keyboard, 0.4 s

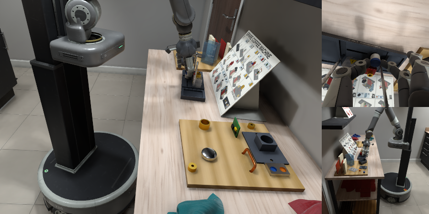R 180 467 1043, 24 97 7, -13 -4 99, 23, tips 0 -24 175, 30 95 177, 0 22 177, -30 96 176. Base. Camera 1329, 4 55 83, 100 -8 0

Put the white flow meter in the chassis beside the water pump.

> d1 f3 s1 x15
